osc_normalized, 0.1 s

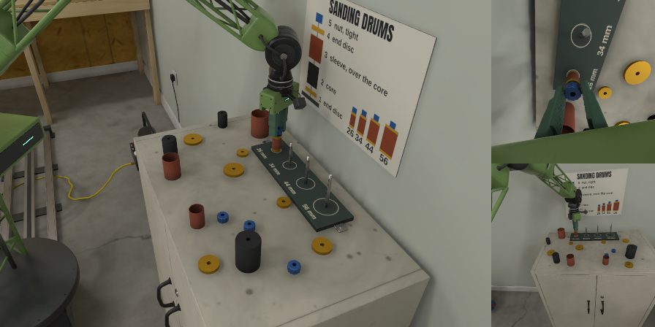R 973 167 67, 0 0 -100, -50 -87 0, 28. Base. Camera 1069 -783 656, -15 79 -59, 98 20 1

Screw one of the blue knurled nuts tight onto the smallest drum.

[0.000, 0.000, 0.000, 0.000, 0.000, 0.000, 0.99, 0.000, 0.000, 0.000]
